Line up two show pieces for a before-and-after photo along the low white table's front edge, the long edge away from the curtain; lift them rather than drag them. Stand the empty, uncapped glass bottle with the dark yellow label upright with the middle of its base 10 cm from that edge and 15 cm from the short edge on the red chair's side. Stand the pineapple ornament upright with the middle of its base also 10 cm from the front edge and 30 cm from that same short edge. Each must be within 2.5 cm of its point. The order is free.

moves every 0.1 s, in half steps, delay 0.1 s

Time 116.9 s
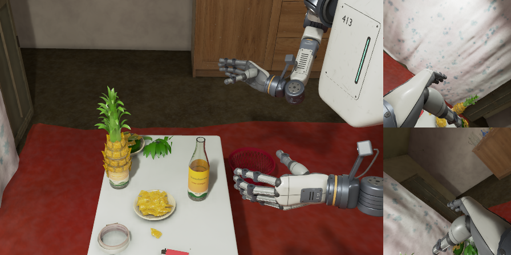C535 R531649540400502493493493600096t515488623i521606624m504606625r487607622l472604602e603612564 L540636414442513580581500559096t515512623i521394624m504394625r487393622l472396602e651634412

hold
R500504500 L500504500
R500514500e500512500 L500514500e500512500
R500526500e500526500 L500526500e500528500
R500536500e500538500 L500536500e500538500
R500546500e501544499 L500544500e499542501
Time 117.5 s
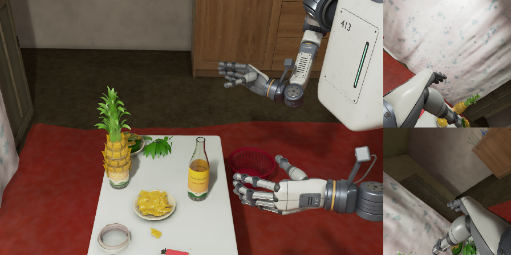C535 R531653540400502493493493600096t515488623i521606624m504606625r487607622l472604602e603615564 L540641414442513580581500559096t515512623i521394624m504394625r487393622l472396602e651637412

R500552500e501548496 L500552500e499544504
R500548500e500546497 L500548500e499542501
R500540500e500540500 L500540500e500540500
R500540500e500540500 L500540500e500540500
R500538500e500538500 L500538500e501540499
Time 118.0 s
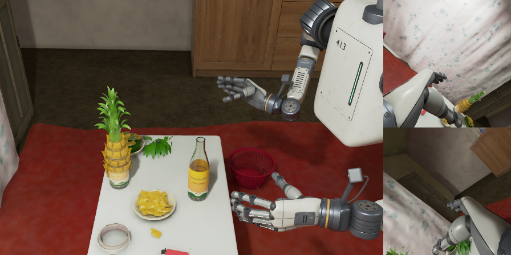C535 R531666540400502493493493600096t515488623i521606624m504606625r487607622l472604602e604627563 L540653414442513580581500559096t515512623i521394624m504394625r487393622l472396602e650649413

R500538500e500538500 L500538500e501540499
R500538500e500540500 L500540500e500540500
R500538500e500540500 L500540500e500540500
R500542500e500542500 L500542500e500542500
R500542500e500542500 L500542500e500542500
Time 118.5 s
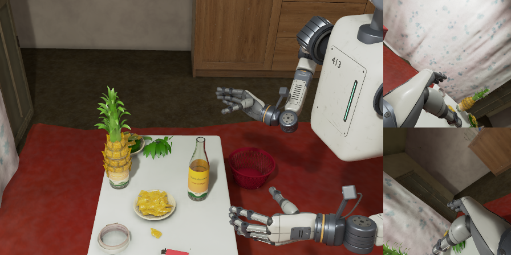C535 R531676540400502493493493600096t515488623i521606624m504606625r487607622l472604602e604638563 L540664414442513580581500559096t515512623i521394624m504394625r487393622l472396602e650660413

R500540500e499540501 L500540500e501540499
R500540500e500540500 L500540500e500540500
R500538500e499538501 L500538500e501540499
R500530500e497534506 L501530499e501540496
R500516500e497520506 L501516499e503526494
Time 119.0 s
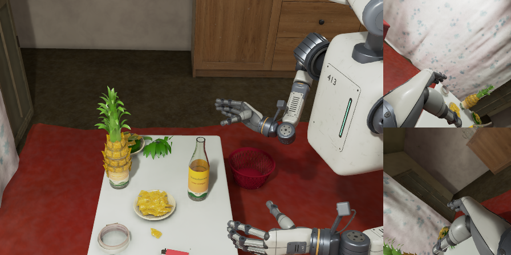C535 R531687540400502493493493600096t515488623i521606624m504606625r487607622l472604602e604649563 L540674414442513580581500559096t515512623i521394624m504394625r487393622l472396602e650671412

hold
hold
hold
L499502501
hold
Rt500499500i500501500
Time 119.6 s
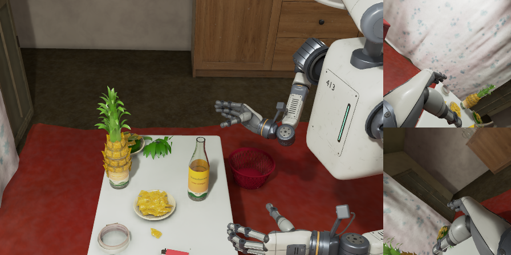C535 R531688540400502493493493600096t515488623i521606624m504606625r487607622l472604602e603652564 L540676414442513580581500559096t515512623i521394624m504394625r487393622l472396602e651674412

Rt500494498i500507497m500504498r500502499
Rt499486493i500514493m500512493r500508496l500504497
Rt500481488i500519488m500515490r500516490l499511492
Rt501482487i500518487m500515489r500517488l499515488
Rt500490490i500512490m500511491l498515487
Rt500496494i500506493m500509493r500508493
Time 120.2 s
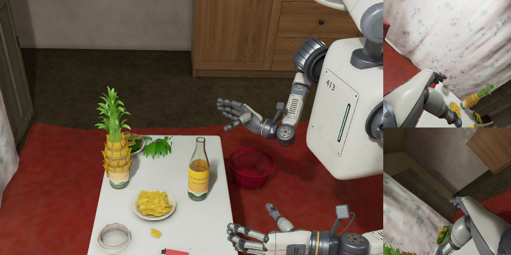C535 R531688540400502493493493600096t515468612i521624614m504622615r487622612l471614595e603652564 L540676414442513580581500559096t515512623i521394624m504394625r487393622l472396602e651674412

Rm500505496r500506495l499505494
Rl499504495
R491502498500498500500t500504505i500495505m500495505r500495504l501497503 L499504507
R474504495500494500500i500495504m500495504r500494505l501497503 L494510521499502499500
R453508492499488499500i500494505m500494505r500494505 L487518540496506499500
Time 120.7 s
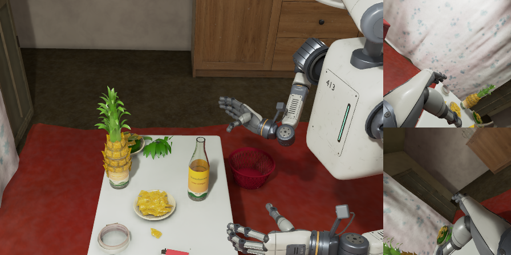C535 R531689540400502492492493599096t515465607i521628608m504629610r487629606l470623585e603652564 L540676414442513580581500559096t515512623i521394624m504394625r487393622l472396602e651674412

R432512489499478499500t500503502i500496503m500495503r500496503l501499502 L480524557494508497500
R416514485499472499500t500503502 L476528567493508496500e482512502
R407514485498470496500t500503502i500499500m501500500l501498503 L475532575491510495500e479512494
R404514482498468496500t500503502i500497502m500498501 L475536580491512495500e472516504
R403512481498468496500t500499500i500500501m500500501 L473534582491512495500e468518503
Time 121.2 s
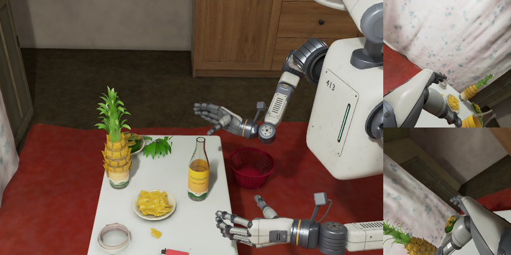C535 R511692536404503472472495596096t515471613i521622614m504622615r487622612l471620590e592652566 L534684430448520583585501552096t515512623i521394624m504394625r487393622l472396602e646677413

R402512480498468496500t500502501i500499501m500499501 L472534583491512495500e463518493
R402512480498468496500t500500499i500501500m500501500 L473536582491512495500e459518492
R403514478498468496500t500501500 L473538579491512495500e455518499
R403516475498466496500t500499500 L473538579491510495500e452518505
R406520473500468497500 L473540576491510498500e454516520
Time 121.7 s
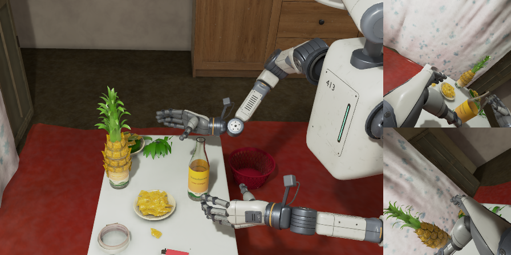C535 R485695529417504445445498583096t514474614i521622615m504622616r487622612l472617592e578654565 L527694453459528587591500542096t515512623i521394624m504394625r487393622l472396602e635682412

R414530469500474497500 L476542570491510498500e459512533
R431534469500482497500 L480538560494508497500
R454534471500490497500 L485534546
R474528476 L490526529
R490516488 L495512512
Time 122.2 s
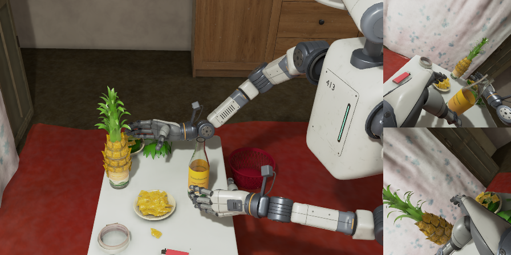C535 R465702521430505428428500570096t515472614i521622615m504622616r487622612l472617592e565662555 L521705470467534588594500535096t515512623i521394624m504394625r487393622l472396602e624685418

hold
hold
hold
hold
Le498502493
Le491502475
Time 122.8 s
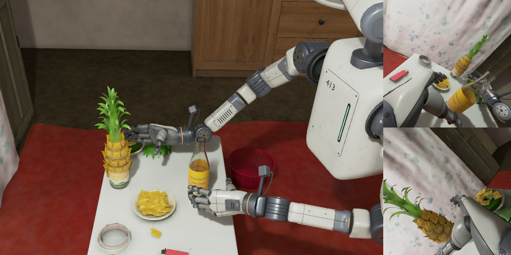C535 R463704519430505428428500570096t515472614i521622615m504622616r487622612l472617592e564664553 L520706472466534588593500536096t515512623i521394624m504394625r487393622l472396602e623686419

Le486500462
L500500500e483498460
L500502500e483498462
Le485498467
Le486498471
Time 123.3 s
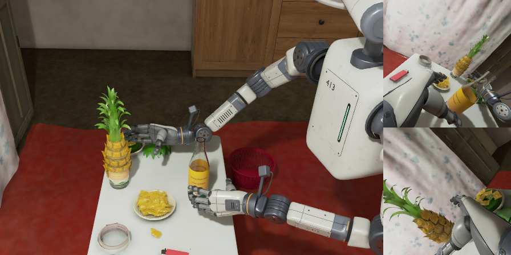C535 R463704519430505428428500570096t515472614i521622615m504622616r487622612l472617592e564664553 L520706472467534588594500535096t515512623i521394624m504394625r487393622l472396602e620686411

Le486498474
Le485496475
Le485494475
Le485494475
L499500499e484496477
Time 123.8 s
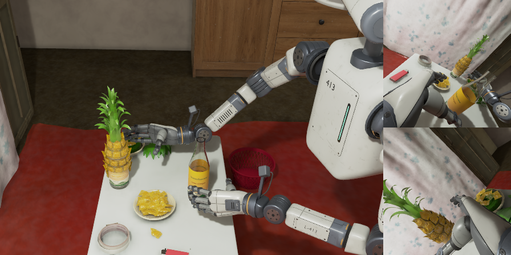C535 R463704519430505428428500570096t515472614i521622615m504622616r487622612l472617592e564664553 L520706472467534588594501535096t515512623i521394624m504394625r487393622l472396602e616685404

L500500497499498499500e484494477
Le481492477
Le479492475
Le476492475
R494500495t500505503i500492505m500494504r500495504l500495505 L497502506t500496501i500505501m500505500r500505500l500503502e475494485
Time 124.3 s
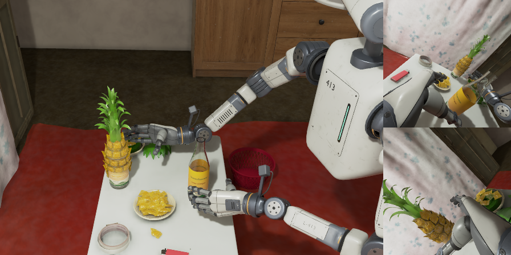C535 R463704519430505428428500570096t515472614i521622615m504622616r487622612l472617592e564664553 L520706472466535588593500536096t515512623i521394624m504394625r487393622l472396602e611683397

R481504485 L492504523e481502509
R469508474i500492505m500494504r500495504l500495504 L486508539t500496501m500505500r500504500l500503502e481510532
R458510463m500495503r500494503l500498502 L482510554t500494501i500503500m500500501r500502500
R454506458t500502501 L478508559t500499500i500501500m500501500
R457504458500500500500t500503501r500497502 L480504557i500499500
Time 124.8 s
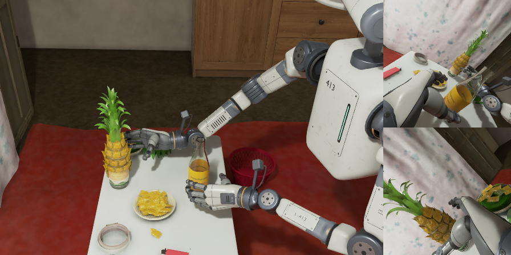C535 R456705512430505428428500570096t515477617i521612621m504614621r488614617l472610599e560667547 L517708482467534588593500536091t515505625i521401625m504398626r488399622l472399604e606684401

R465502465t500503502i500499500 L483500547
R472500474t500503502i500497501m500498501 L486500536
R481500482t500501501i500500499m500500501 L491500524
Rt500501500i500501499
Rt500501500
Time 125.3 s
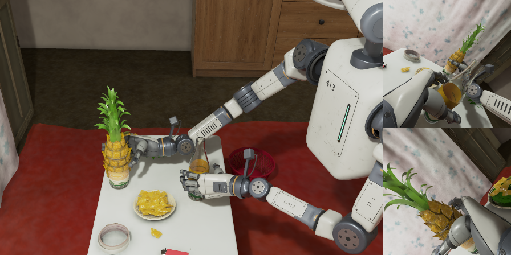C535 R448706505431505428428500570096t515481620i521610621m504612622r488613619l472610598e553670537 L513708492466535588593500536093t515507624i521399625m504400625r488399622l472399604e601685413

Ri500501500 L500500500
Rm500500499
R500500500 Lt500494500i500505500m500505500r500505500l500503502
L499500501
Lt500495500i500505500m500505500r500505500l500504502
Lt500495500i500505500m500505500r500505500l500505502
L500500500t500494500i500505500m500505500r500505500l500505502
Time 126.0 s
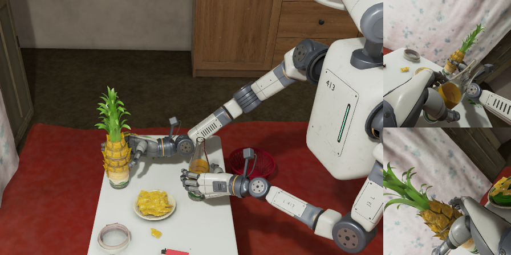C535 R448706505430505428428500570096t515482620i521612621m504613622r488613619l472610598e553670537 L513708492466535588593500536081t515501624i521405625m504405625r488404622l472404607e601685413

Li500505500m500505500r500505500
Lt500495500i500505500m500505500r500505500l500508501
Lt500495500i500505500m500505500r500505500
Lt500495500i500505500m500505500r500505500l500506500
Lt500495500i500505500m500505500r500505500l500505500
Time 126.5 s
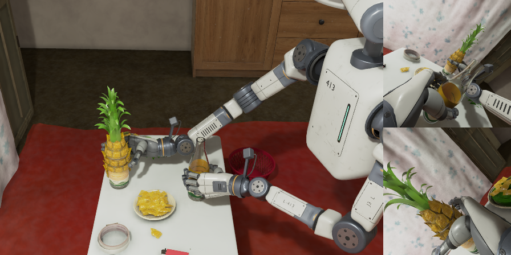C535 R448706505430505428428500570096t515482620i521612621m504613622r488613619l472610598e553670537 L513708492466535588593500536065t515493624i521413625m504413625r488413622l472415609e601685413

Rt500506503i501496502m500495502r500494502 Lt499500500i500505500m500501500r500505500l500506500
Rt501510504i501494502m499494501r499494502 Lt500496500i500501500r500504500l500501500
Rt501504502i502494502m499494501r498494502 Lt500491500i500502500m500501500r500501500l500498500
Rt502509503i501494502m499494501r498494502 Lt501485499i500504500m500503499r500501500
Ri500494502m500494501r499494501 Lt500486499i500505500
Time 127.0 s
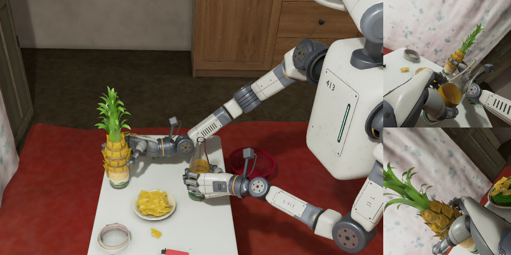C535 R448706505430505428428500570096t516489623i522606623m503607623r487607621l472610598e553670537 L513708492466535588593500536061t515492624i521416625m504415625r488417622l472419609e601685413

Rt501508502i500494502m500494501r500494501 Lt500486499i500507500m500505500l500501500
Rt501508501i500494501m500494500r500494501 Lt500487499m500505500
Rt501509501i500494501m500494500r500494501
Rt501509501i499494501m500494500r500494501
Rt501511501i499494501r500494501
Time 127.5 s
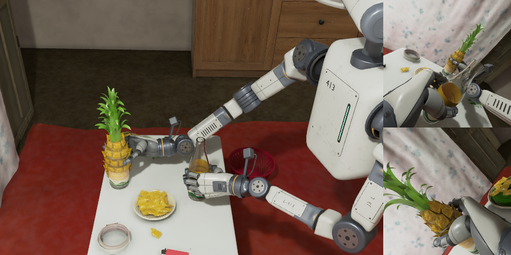C535 R448706505430505428428500570083t518500625i522598625m503598624r486598622l472610598e553670537 L513708492466535588593500536059t516490624i521416626m504416625r488416622l472419609e601685414

Rt501514501m500496501r500494500
Rr500494500
Rm501496500
Rr501495501
R500498500t500512500 L500496500
R500494500m500496500 L500494500
R500490500 L500490500
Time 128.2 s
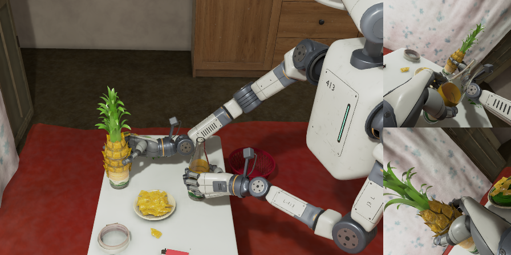C535 R448706505430505428428500570078t518503626i522597625m504595624r486593623l472610598e553670537 L513708492466535588593500536059t515490624i521416626m504416625r488416622l472419609e601685413

R500488500i500495501r500495500 L500488500
hold
hold
hold
R500484500 L500490500e490496490
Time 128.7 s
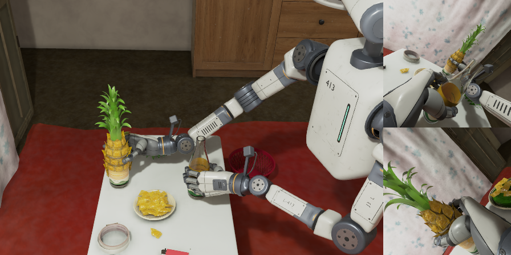C535 R448704505430505428428500570078t518503625i522597625m503595624r486593623l472610598e553670538 L513707492466535588593500536059t515490624i521416626m504416625r487416622l472419609e600685412

R501472501 L500482500
R516464501 L500476494
R533462500t500513500i501496500 L501476487
R555470499e551496542 L501476479
R574482500499502501500t500513501e557492544 L500478470500498500500
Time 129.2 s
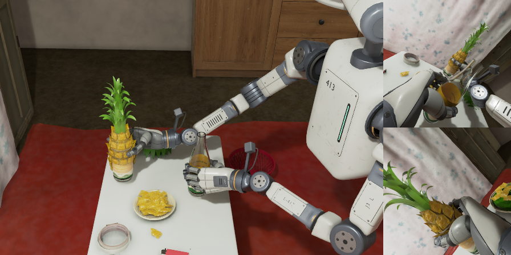C535 R453697505430505428428500570078t518503625i522597625m503595624r486593623l472610598e559669544 L513701490466535588593500536059t515490624i521416626m504416625r487416622l472419609e598684408

R583492498t500512501 L501482460
R588494497 L502486450500496500500
R588496494 L502494445
R586496492499502501500t501513501 L502498445501496501500
R583496490 L499500445
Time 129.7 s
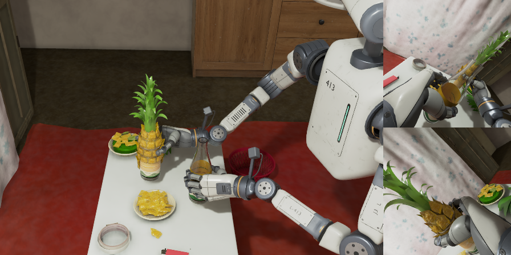C535 R476695504429505429429500571078t517503626i522596625m503595624r486593623l472610598e574666554 L513698478464535587592500538059t515490624i521416626m504416625r487416622l472419609e600682398

R586498487 L501502446500498500500e513486460
R583498484500500503500 L501506449500496500500e513486466
R583498481 L502510453
R580500481499502501500e536490509 L501516463
R574506484 L502520472500498500500
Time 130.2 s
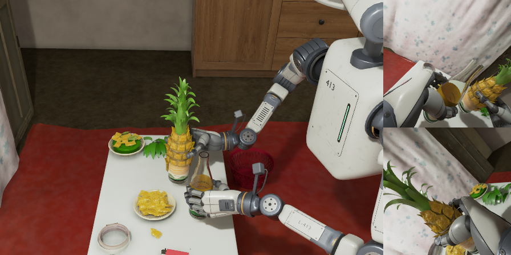C535 R499695501428505430430500572078t517503626i522597625m503595624r486593623l472610598e587663559 L514700464462534586591500541059t515490624i521416626m504416625r487416622l472419609e605679389

R562516486 L501522482
R548526487 L500522489
R527532492 L500520494
R511534497 L500520497
R503526500 L500516500
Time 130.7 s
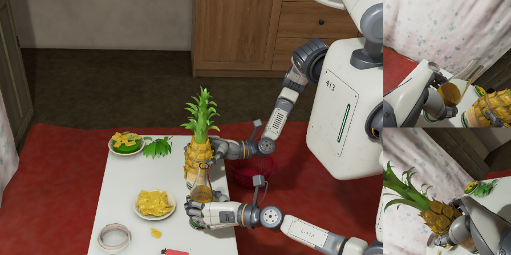C535 R512702498428505431431500572078t517503626i522597625m503595624r486593623l472610598e594664557 L514706460461534585591500542059t515490624i521416626m504416625r487416622l472419609e608680390

R500518500 L500510500
hold
R500502500
Rt501513500 L500500500
hold
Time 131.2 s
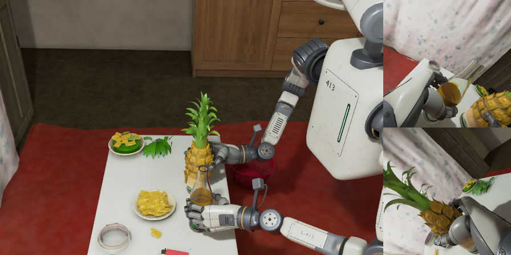C535 R512705498428505431431500572078t517503626i522597625m503595624r486593623l472610598e594666555 L514708460461534585591500542059t515490624i521416626m504416625r487416622l472419609e609681392

Rt501510501i500497501m500497500r500496500 Lt501490500i499505500m500503500
Rt500503500i500499500m500499500r500499500 L501500499t500497500i500502500m500501500r500501500
R501500501t500499500i500501500m500501500r500501500l500501499 Lt500501500i500499500m500499500r500499500l500499500
Rt500497501i500503500m500503500r500503500l500502498 Lt500503500i500497500m500497500r500496500l500496500
R503502503t501496500i500505500m500505500r500505500l500504497 L501500496t500504500i500495500m500495500r500494500
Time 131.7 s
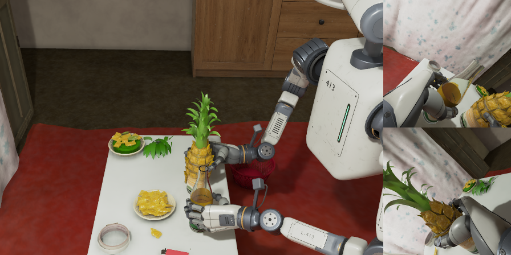C535 R512705498428504431431500572081t516501625i522598625m503596624r486594623l472611598e594666556 L514708460461534585591500542062t515492624i521415626m504415626r487416622l472418609e609681392

R507502507t500484495i500516495m501517497r501516496l500510491 L504500490t500516500i500484500m500485500r500486500l501486497
R512502511t499474487i500521490m501519494r501521492l499511489 L507500487i500485500m500486500r500487500l501486496
R519500518t497480490i499514493l499506494 L510502477r500490500
R526498524t499492495i499504497r501508496l500499501 L516500465r500495500l500494497
R535496533t500500501i500498501l501495506 L519496455
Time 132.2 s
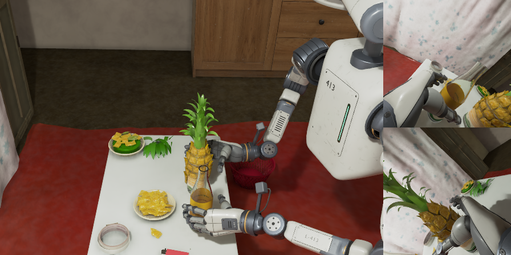C535 R516705502428505431431500572096t515475615i521619617m504617619r487616616l470622587e595664557 L516708455461535585591500542095t515508624i521398626m504399626r487399622l473402605e611680390

R543494539i500498501l501494506 L523494448
R547486543t500501500 L526488440
R548480545 L527482438
R540480537 L522480450
R529482527 L516484465
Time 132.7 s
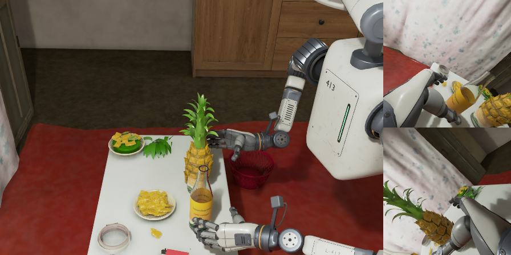C535 R528702513428505431431500572096t515477617i521617618m504617618r487618615l472614595e597654564 L523705441461535585591500542095t515508624i521399626m504399626r487398622l473399604e620674380

R513490515 L508490483
hold
hold
hold
hold
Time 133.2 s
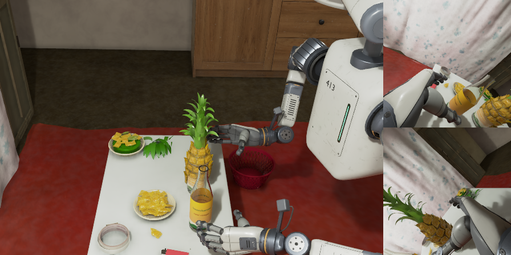C535 R530700516428505431431499572096t515477616i521617618m504617618r487618615l472614595e597649567 L524703437461534585591500542095t515508624i521399626m504399626r487398622l473399604e623671376

hold
hold
hold
hold
hold
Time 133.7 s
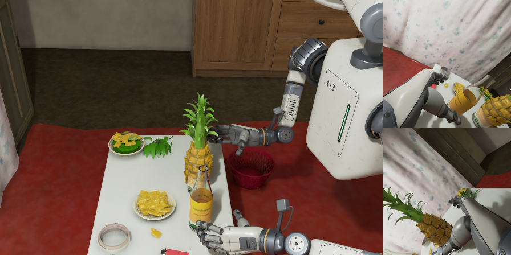C535 R530700516428505431431499572096t515477616i521617618m504617618r487618615l472614595e597649567 L524703437461534585591500542095t515508624i521399626m504399626r487398622l473399604e622671376

done
